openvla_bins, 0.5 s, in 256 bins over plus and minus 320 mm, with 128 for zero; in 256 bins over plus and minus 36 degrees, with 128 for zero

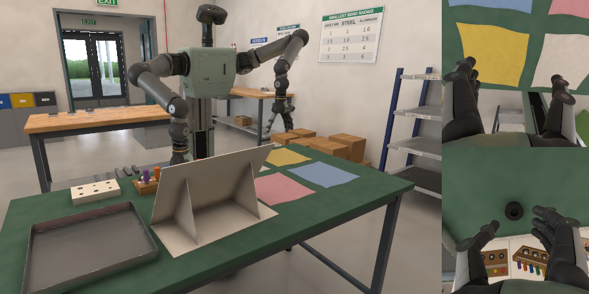R -144 160 1065, 3 95 31, 86 -18 47, 57, tips 0 -38 145, 23 37 147, 0 37 147, -23 37 147. L 312 -103 1470, 0 95 30, -86 16 -49, 126, tips 0 76 145, 23 -74 147, 0 -74 147, -23 -74 147. Base. Camera 537, 0 -95 -30

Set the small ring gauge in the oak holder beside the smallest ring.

127 131 129 128 128 128 114 128 128 128 128 128 128 128 128 128 128 128 128 128 128 128 128 128 128 255 128 128 128 128 128 128 128 128 128 128 128 128 128 128 128
